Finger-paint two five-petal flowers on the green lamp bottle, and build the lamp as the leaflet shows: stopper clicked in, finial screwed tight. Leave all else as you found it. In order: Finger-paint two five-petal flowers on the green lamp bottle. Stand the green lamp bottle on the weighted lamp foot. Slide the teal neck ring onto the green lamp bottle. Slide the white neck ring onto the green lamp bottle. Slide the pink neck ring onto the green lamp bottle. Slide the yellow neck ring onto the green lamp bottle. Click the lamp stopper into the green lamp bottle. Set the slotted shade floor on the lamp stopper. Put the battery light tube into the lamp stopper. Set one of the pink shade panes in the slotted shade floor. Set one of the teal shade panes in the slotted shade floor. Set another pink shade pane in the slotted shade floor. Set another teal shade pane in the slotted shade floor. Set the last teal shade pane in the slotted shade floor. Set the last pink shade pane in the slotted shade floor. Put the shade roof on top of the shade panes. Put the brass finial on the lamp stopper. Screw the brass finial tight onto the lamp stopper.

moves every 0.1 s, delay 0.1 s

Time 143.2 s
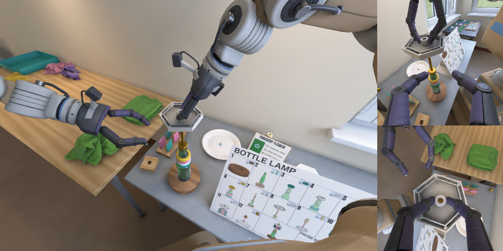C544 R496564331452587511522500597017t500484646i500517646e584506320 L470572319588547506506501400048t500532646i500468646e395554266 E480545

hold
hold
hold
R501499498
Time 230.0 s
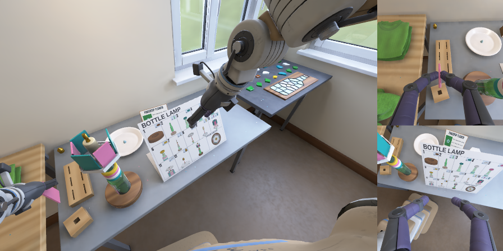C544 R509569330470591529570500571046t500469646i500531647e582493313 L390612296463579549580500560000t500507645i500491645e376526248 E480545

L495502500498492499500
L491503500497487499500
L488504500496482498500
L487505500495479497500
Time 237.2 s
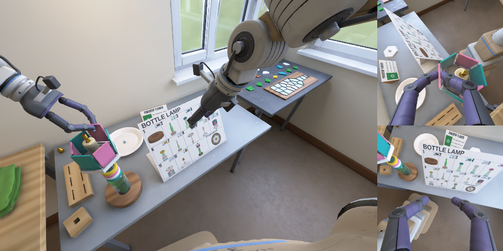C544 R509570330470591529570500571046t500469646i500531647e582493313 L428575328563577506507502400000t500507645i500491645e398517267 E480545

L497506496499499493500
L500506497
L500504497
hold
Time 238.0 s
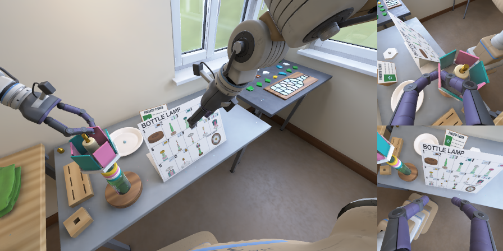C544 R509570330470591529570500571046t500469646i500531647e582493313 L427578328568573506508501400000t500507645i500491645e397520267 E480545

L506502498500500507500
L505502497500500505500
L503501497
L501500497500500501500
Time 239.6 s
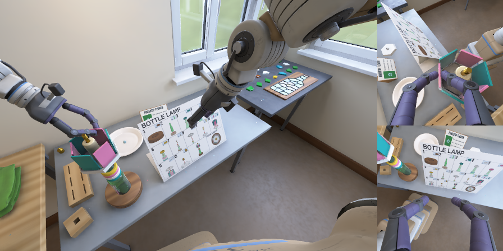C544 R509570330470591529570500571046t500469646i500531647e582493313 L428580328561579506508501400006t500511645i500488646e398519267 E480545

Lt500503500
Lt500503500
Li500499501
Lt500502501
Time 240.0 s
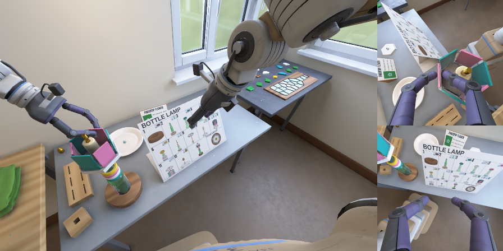C544 R509570330470591529570500571046t500469646i500531647e582493313 L428580328561579506508501400011t500514645i500487646e398519267 E480545

hold
hold
hold
hold
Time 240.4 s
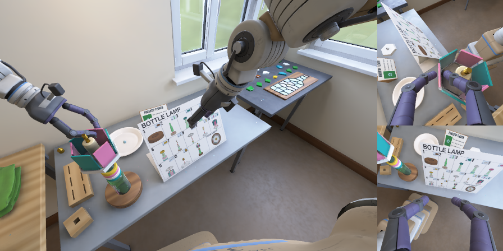C544 R509570330470591529570500571046t500469646i500531647e582493313 L428580328561579506508501400013t500515646i500486647e398519267 E480545

hold
Rt500501500i500499500 L501488497
Rt500504499i500494499 L499476496500499500500e504486498
Rt500501500i500499500 L490473492500492500500e485485484
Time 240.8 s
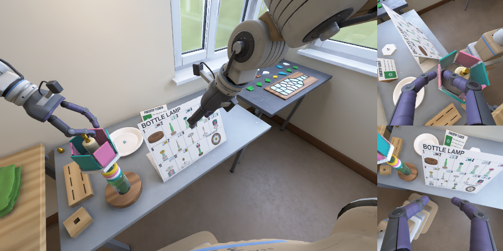C544 R509570330470591529570500571045t500469646i500531646e583493312 L428577328561579506508501400013t500515646i500486647e398518267 E480545

L480477487500486500500e466491471
L476484485500485499500e465498470
L480489488500488499500
L490494493500493500500
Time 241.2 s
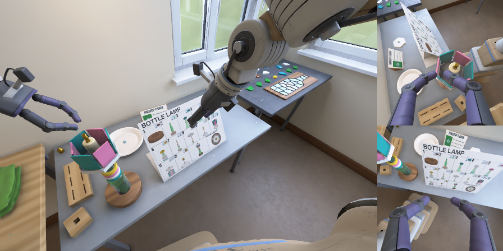C544 R509569330470591529570500571043t500470646i500529646e583493313 L420568324559579517526501404013t500515646i500486647e387513257 E480545

L498498497
hold
hold
hold
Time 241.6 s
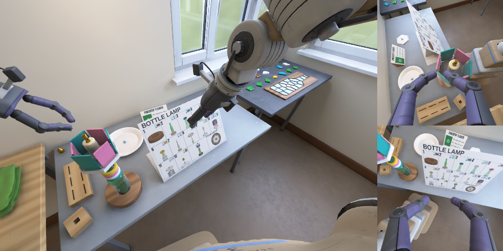C544 R509570330470591529570500571043t500470646i500530646e582493313 L418568323558579520530501405013t500515646i500486647e383514253 E480545

hold
hold
L502499499
hold
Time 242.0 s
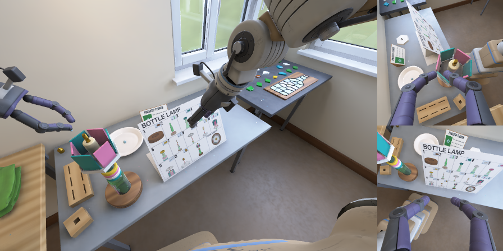C544 R509570330470591529570500571043t500470646i500530646e583493313 L418568323558579520530501405013t500515646i500486647e383514253 E480545

hold
hold
B500499502
B499495508
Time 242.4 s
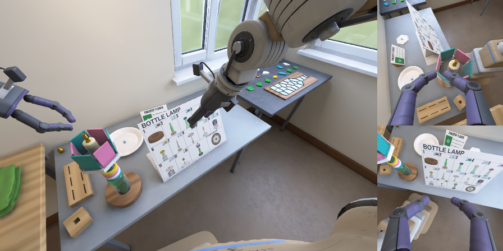C544 R509570330470591529570500571043t500470646i500530646e583493313 L418568324558579520530501405013t500515646i500486647e383514253 E480545

B497490516
B495484525
B494478535
B493473544
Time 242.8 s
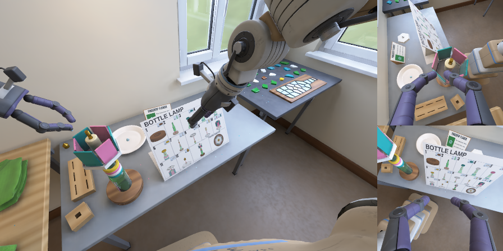C544 R510569330470591529570500571043t500470646i500530646e583493313 L419568324558579520530501405013t500515646i500486647e384514253 E480545

B492469550
B491464557
B491460563
B490457569
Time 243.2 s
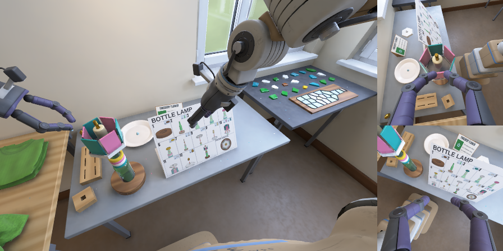C544 R510570330470591529570500571043t500470646i500530646e583493313 L418568324558579520530502405013t500515646i500486647e384514253 E480545

B489454574
B489450578
B489449581
B489448583
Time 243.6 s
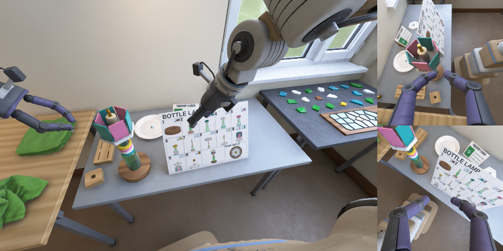C544 R509570330470591529570500571043t500470646i500530646e583493313 L418568324558579520530502405013t500515646i500486647e384514253 E480545

B489447583
B488447583
B488449582
B489451578
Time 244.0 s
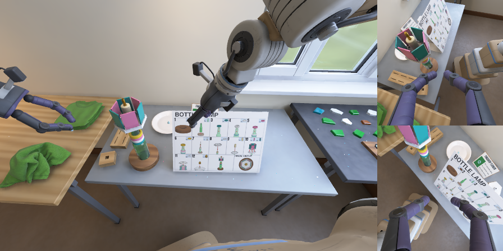C544 R509570330470591529570500571043t500470646i500530646e582493313 L418568324558579520530501405013t500515646i500486647e383514253 E480545

B490454573
B490456569
B491459565
B492464558
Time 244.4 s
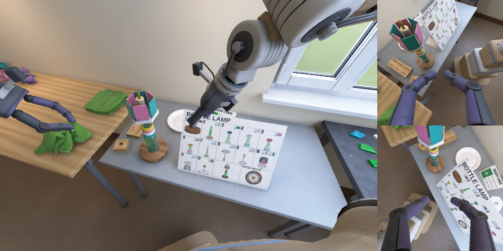C544 R509570330470591529570500571043t500470646i500530646e582493311 L418568324558579520530501405013t500515646i500486647e382514256 E480545

B492468552
B493472544
B494478535
B495483527
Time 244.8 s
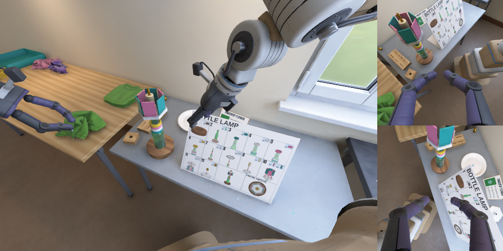C544 R509570330470591529570500571043t500470646i500530646e582493312 L418568324558579520530502405013t500515646i500486647e382514255 E480545

B497489518
B499494509
hold
hold
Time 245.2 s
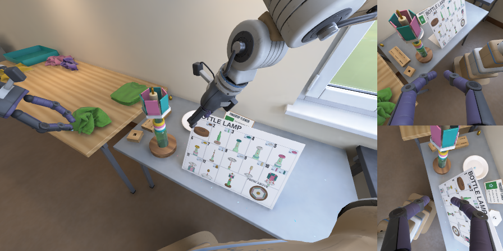C544 R509570330470591529570500571043t500470646i500530646e582493313 L418568324558579520530501405013t500515646i500486647e383514253 E480545

hold
hold
hold
hold
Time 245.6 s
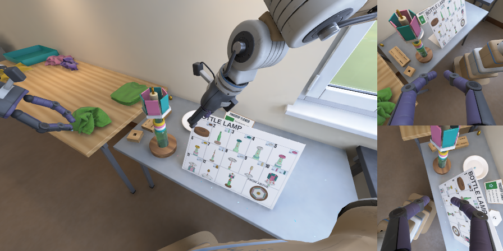C544 R509570330470591529570500571043t500470646i500530646e582493313 L418568324558579520530501405013t500515646i500486647e383514253 E480545

R501500511
R500501525501500501500
R500503540501501502500
R502505551502501503500
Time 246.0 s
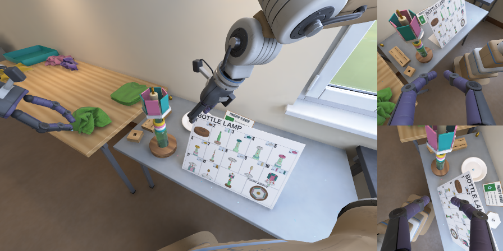C544 R509570337470591530570500571043t500470646i500530646e583495314 L418568324558579520530501405013t500515646i500486647e384514253 E480545

R511508557503501504500
R522510556505502506500
R533512551507503509500e534526501
R541513545508503510500
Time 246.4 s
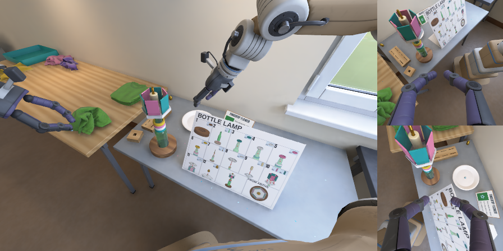C544 R517575364463586535572503569043t500470646i500530646e593507318 L418568323558579520530501405013t500515646i500486647e383514253 E480545

R546514541508504512500
R550516539509505515500
R551517536511507517500
R552517534512508519500
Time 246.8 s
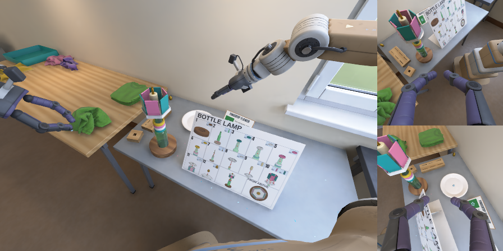C544 R536582382450572548576510564043t500470646i500530646e613523311 L418568323558579520530501405013t500515646i500486647e383514253 E480545

R553517532512509521500
R555517531513510522500
R554518529513511522500
R556521527512512522500
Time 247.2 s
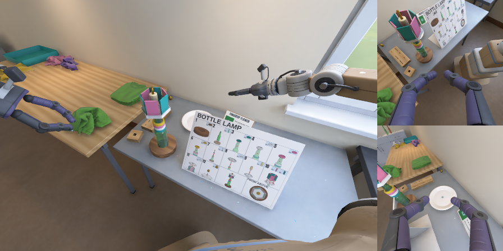C544 R559590397440545566579524556043t500470646i500530646e624537302 L418568324558579520530502405013t500515646i500486647e383514253 E480545

R555523522511513520500
R553526516509513517500
R551530509507514513500
R549535503505515509500
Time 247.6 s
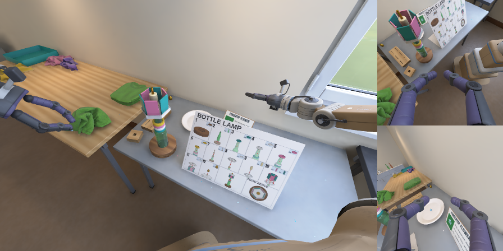C544 R583602406446523581582538544043t500470646i500530646e621550304 L418568324558579520530501405013t500515646i500486647e383514253 E480545

R543539492503515503500
R538543481501515497500
R530543472499515491500e501513493
R523543465498515487500
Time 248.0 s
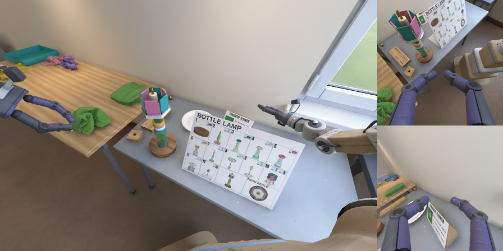C544 R600620400465523591590533526043t500470646i500530646e619561301 L418568324558579520530501405013t500515646i500486647e383514253 E480545

R520544461497515483500
R518544461497513480500
R515542465497510481500
R512539470498508484500
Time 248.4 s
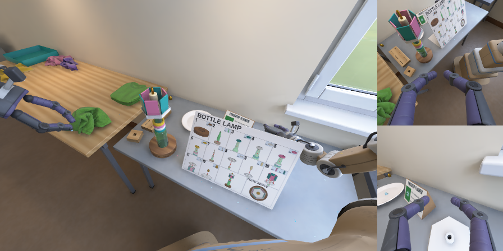C544 R609637386487532594599511510043t500470646i500530646e620563299 L418568324558579520530501405013t500515646i500486647e383514253 E480545

R507530482499505491500
R502522492
R499511497
hold
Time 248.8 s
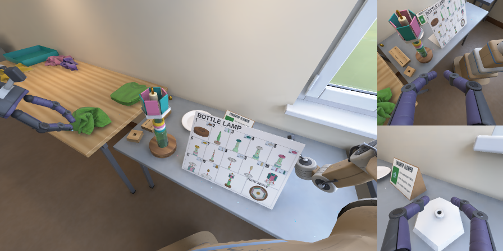C544 R612650380496534594600500504043t500470646i500530646e616573297 L418568324558579520530501405013t500515646i500486647e383514253 E480545

hold
hold
hold
hold
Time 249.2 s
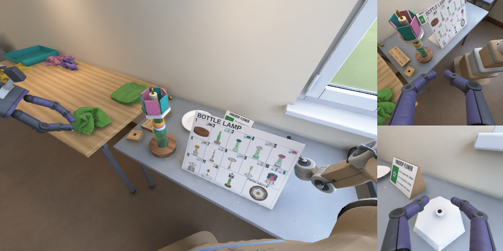C544 R612650379496534594600500504043t500470646i500530646e615574297 L418568324558579520530501405013t500515646i500486647e383514253 E480545

R499498500
hold
hold
R499498499
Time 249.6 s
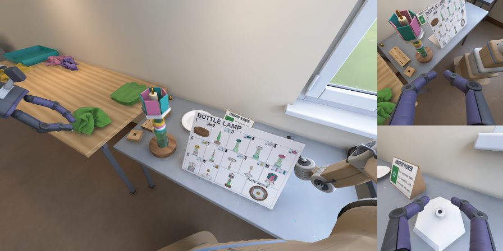C544 R612650380496534594600500504043t500470646i500530646e615574297 L418568324558579520530501405013t500515646i500486647e383514253 E480545

hold
hold
R499505498
R499512497
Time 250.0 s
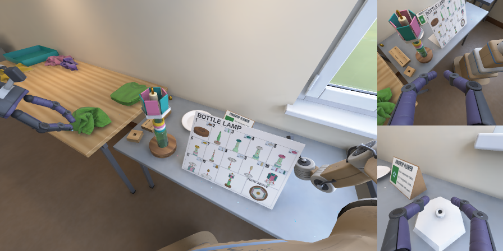C544 R612651380496534594600500504043t500470646i500530646e615575297 L418568324558579520530501405013t500515646i500486647e383514253 E480545

R499517497
R500519498
R500516499
R500511499
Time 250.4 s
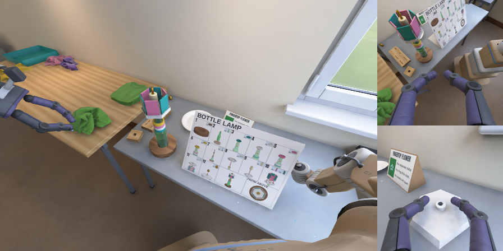C544 R612659379496534594600501504043t500470646i500530646e608584294 L418568324558579520530501405013t500515646i500486647e383514253 E480545

hold
R499500498
hold
Rt500505500i500495500
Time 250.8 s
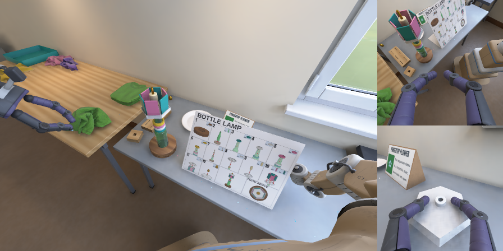C544 R612661379496534594600501504043t500470646i500530646e607586294 L418568324558579520530501405013t500515646i500486647e383514253 E480545

hold
Rt500505500
Rt500505500i500495500
Rt500505500i500495500
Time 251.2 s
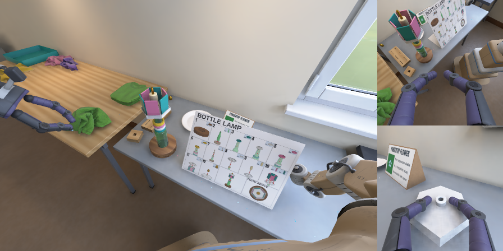C544 R612661379496534594600500504034t500475646i500525646e607586294 L418568324558579520530501405013t500515646i500486647e383514253 E480545

Rt500505500
Rt500505500i500495500
R500498499t500505500i500495500
Rt500505500
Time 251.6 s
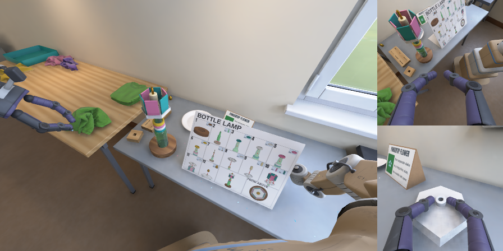C544 R612661379496534594600500504022t500481646i500520646e607586294 L418568324558579520530501405013t500515646i500486647e383514253 E480545

Rt500501500i500499500
Rt500504498i500493497
Rt500508496i500486494
Rt500512495i500482493
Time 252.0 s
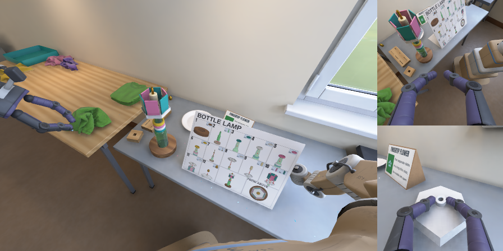C544 R612661379496534594600500504018t500483646i500518646e607586294 L418568324558579520530501405013t500515646i500486647e383514253 E480545

hold
hold
R499486500
R499473503
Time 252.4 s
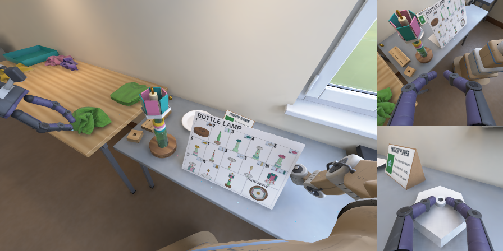C544 R612661379496535594600500504017t500484645i500517646e607586293 L418568324558579520530501405013t500515646i500486647e383514253 E480545

R499463513500499500500
R497457523500497500500
R497450532500495500500
R496447537500494500500e512461513
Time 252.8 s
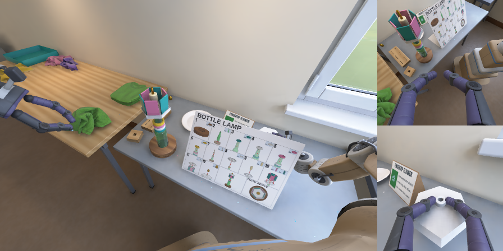C544 R611645387495535594600500506017t500484645i500517646e615572299 L418568324558579520530501405013t500515646i500486647e383514253 E480545

R496445538501494500500
R495445537500494500500
R490443536500494500500
R484444532500494500500
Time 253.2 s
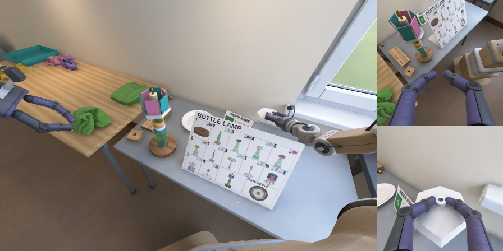C544 R608623403487534593599500514017t500484645i500517646e620556302 L418568324558579520530501405013t500515646i500486647e383514253 E480545

R475444527500493500500
R466447521500493500500
R460450514500494500500
R453452509500494501500
